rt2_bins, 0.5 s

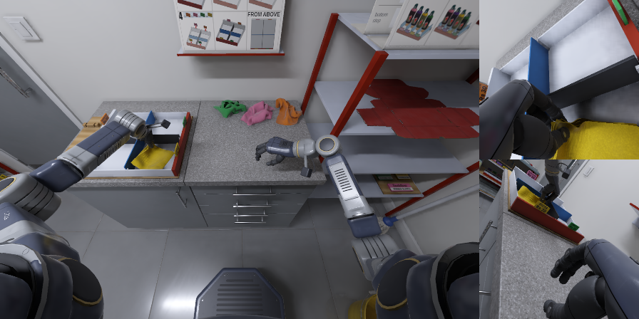R 529 -95 92, 16 36 -92, 38 83 40, 30, tips 15 25 124, 24 69 125, 6 69 126, -10 40 66, -22 39 60. L 638 392 59, -6 11 -99, -94 -33 2, 0, tips 16 -43 122, 18 -58 125, 2 -51 123, -10 -43 56, -22 -42 51. Base. Head 0 52. Camera 109 1 636, 61 0 -79, 0 -100 0

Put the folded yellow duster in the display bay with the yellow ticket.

0 128 128 128 128 128 128 176 128 128 128 128 128 128 128 128 128 128 128 128 128 128 128 130 128 118 134 118 129 255 128 128 128 128 128 128 128 128 128 128 128 128 128 128 128 128 128 128 128 128
